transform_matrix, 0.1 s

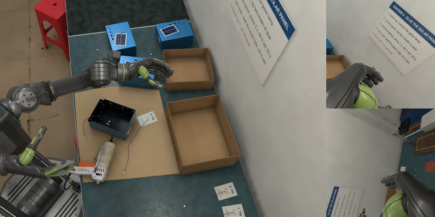R 367 118 1296, 19 98 10, 90 -13 -41, 96, tips 15 -12 123, 21 106 124, 4 106 125, -13 107 122, -28 104 102. L 456 531 1208, 97 11 -23, 14 -99 9, 56, tips 15 -12 124, 21 -82 126, 4 -83 125, -12 -83 122, -27 -82 110. Camera 756 -16 2083, -24 44 -87, 84 54 4
right matrix: 0.388 0.902 0.189 0.367 -0.168 -0.132 0.977 0.118 0.906 -0.411 0.100 1.296; gripper: 0.096; thumb: 0.015 -0.012 0.123; index: 0.021 0.106 0.124; middle: 0.004 0.106 0.125; ring: -0.013 0.107 0.122; little: -0.028 0.104 0.102
left matrix: 0.219 0.136 0.966 0.456 0.119 -0.987 0.112 0.531 0.968 0.091 -0.232 1.208; gripper: 0.056; thumb: 0.015 -0.012 0.124; index: 0.021 -0.082 0.126; middle: 0.004 -0.083 0.125; ring: -0.012 -0.083 0.122; little: -0.027 -0.082 0.110

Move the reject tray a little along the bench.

right matrix: 0.387 0.903 0.189 0.367 -0.169 -0.132 0.977 0.118 0.907 -0.410 0.102 1.296
left matrix: 0.300 0.240 0.923 0.476 0.180 -0.965 0.192 0.586 0.937 0.109 -0.332 1.171; gripper: 0.037; thumb: 0.015 -0.022 0.124; index: 0.021 -0.072 0.126; middle: 0.004 -0.072 0.125; ring: -0.012 -0.072 0.122; little: -0.027 -0.074 0.109
